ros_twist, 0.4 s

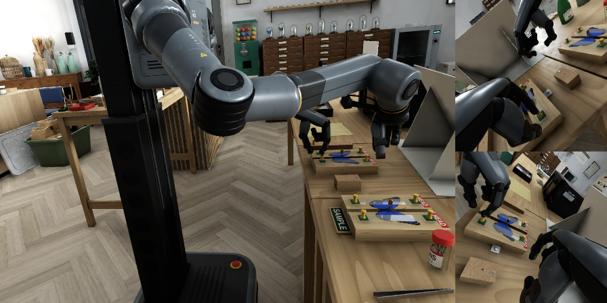R 580 -149 95, 1 0 -100, 34 94 0, 16, tips 17 24 108, 26 69 109, 6 43 74, -13 40 66. L 446 -20 67, 6 -5 -100, -99 15 -7, 7, tips 17 -29 123, 25 -62 124, 6 -44 74, -13 -40 66. Base. Camera 323 -887 395, -16 92 -35, 99 13 -8

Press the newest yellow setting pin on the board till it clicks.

right_twist: {linear: {x: 0.000, y: 0.000, z: 0.000}, angular: {x: 0.00, y: 0.00, z: 0.00}}
right_gripper: {position: 0.017}
right_thumb: {thumb_x: 0.000, thumb_y: 0.000, thumb_z: 0.000}
right_index: {index_x: 0.000, index_y: 0.000, index_z: 0.000}
right_middle: {middle_x: 0.000, middle_y: 0.000, middle_z: 0.000}
right_ring: {ring_x: 0.000, ring_y: 0.000, ring_z: 0.000}
left_twist: {linear: {x: -0.003, y: -0.001, z: -0.019}, angular: {x: 0.00, y: 0.00, z: 0.00}}
left_gripper: {position: 0.008}
left_thumb: {thumb_x: 0.000, thumb_y: 0.000, thumb_z: 0.000}
left_index: {index_x: 0.001, index_y: -0.004, index_z: 0.001}
left_middle: {middle_x: 0.000, middle_y: 0.000, middle_z: 0.000}
left_ring: {ring_x: 0.000, ring_y: 0.000, ring_z: 0.000}
cmd_vel: {linear: {x: 0.000, y: 0.000}, angular: {z: 0.000}}
